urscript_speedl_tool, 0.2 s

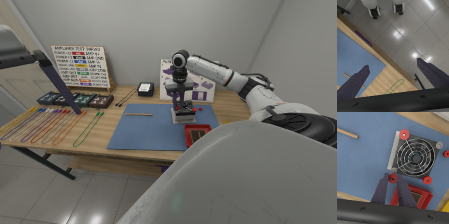R 52 413 483, 0 100 -1, 98 0 19, 23. L -279 185 161, 0 100 0, -69 0 -73, 128. Base. Head -47 43. Camera 548, 0 68 73, 100 0 0

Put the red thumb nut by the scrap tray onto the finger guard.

speedl(in_tool([0.030, 0.008, 0.050, -0.02, 0.00, -1.72]), a=5) # right
rq_move(255) # right
speedl(in_tool([0.000, 0.000, 0.000, 0.00, 0.00, 0.00]), a=5) # left
rq_move(0) # left
set_base([0.000, 0.000, 0.00])
set_head([0.00, 0.00])
